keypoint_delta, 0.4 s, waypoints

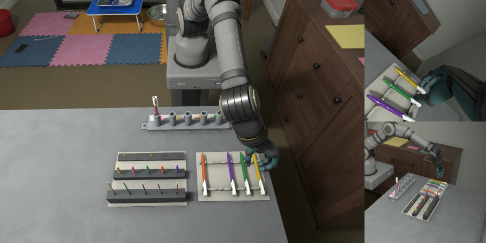R 178 524 268, -17 98 -12, 97 15 -17, 20, tips 13 23 105, 20 55 105, 6 56 105. Base. Camera 602, -1 79 62, 100 2 0

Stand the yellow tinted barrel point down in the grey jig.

R506530465539511523541499537t500501500m500499500 B500500500
